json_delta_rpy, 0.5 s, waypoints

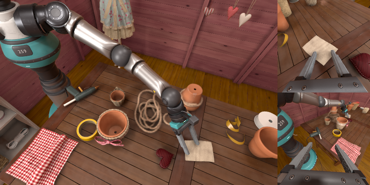R 292 -79 213, -12 81 -58, 99 11 -4, 80. L 549 613 16, 62 30 -72, 43 -90 0, 50. Camera 682 357 617, -59 14 -80, 22 98 1

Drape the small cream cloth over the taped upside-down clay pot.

{"right": {"position": {"x": 0.2, "y": 0.1, "z": -0.1}}, "left": {"position": {"x": 0.0, "y": 0.0, "z": -4.0}, "rotation": {"roll": -0.5, "pitch": 0.4, "yaw": 0.1}, "grip": 0.43}}
